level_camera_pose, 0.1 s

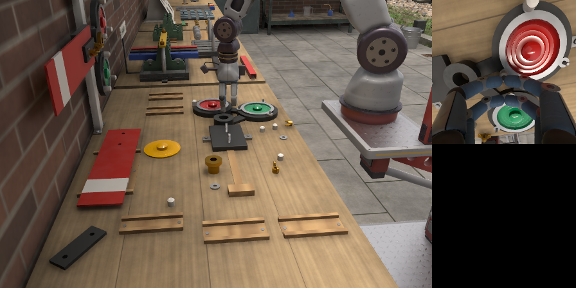R 38 481 1193, 1 100 0, 8 0 100, 2, tips 18 -9 131, 18 8 131, -18 8 131, -18 -7 131. Base. Camera 522, 0 47 88, 100 1 0
R509620548501600500508500600002t500500500i500500500m500500500r500500500 B500500500

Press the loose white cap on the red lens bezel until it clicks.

R509622548501600500508500600000t500504500i500496500m500497500r500502500
